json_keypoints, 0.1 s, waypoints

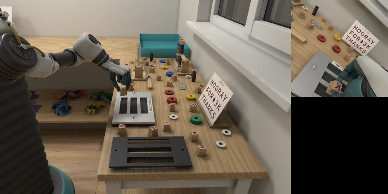R 299 -485 81, 6 -10 -99, 49 -86 12, 8, tips 15 30 124, 15 62 125, 6 45 63, -10 43 56, -22 42 51. Base. Camera -396 -936 473, 79 39 -46, 46 -89 2
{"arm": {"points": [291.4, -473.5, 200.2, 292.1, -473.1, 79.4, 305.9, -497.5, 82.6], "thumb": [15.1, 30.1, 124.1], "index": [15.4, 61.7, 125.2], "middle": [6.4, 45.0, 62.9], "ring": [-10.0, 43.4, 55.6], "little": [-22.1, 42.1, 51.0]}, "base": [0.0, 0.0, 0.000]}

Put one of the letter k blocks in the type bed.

{"arm": {"points": [287.1, -476.2, 196.7, 289.9, -479.6, 76.4, 299.6, -496.9, 78.7], "thumb": [16.3, 44.5, 119.6], "index": [17.3, 48.4, 121.0], "middle": [6.4, 45.0, 62.8], "ring": [-10.1, 43.7, 55.4], "little": [-21.7, 42.1, 51.1]}}
